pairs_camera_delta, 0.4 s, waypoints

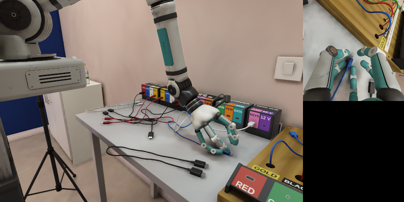R 243 143 591, 56 78 -27, -78 40 -48, 41, tips 0 -29 146, 28 -9 146, 16 23 146, -17 23 146, -28 -9 146. Base. Camera 350, -3 -96 -29

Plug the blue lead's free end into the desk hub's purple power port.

position x=-2 y=+5 z=+3 rotation rx=+0.1 ry=-0.1 rz=-0.1 grip=-13 thumb thumb_x=+0 thumb_y=+8 thumb_z=+0 index index_x=-7 index_y=+2 index_z=+0 middle middle_x=-5 middle_y=-6 middle_z=+0 ring ring_x=+5 ring_y=-6 ring_z=+0 little little_x=+8 little_y=+2 little_z=+0 | base forward=+0 left=+0 turn_left=+0.0
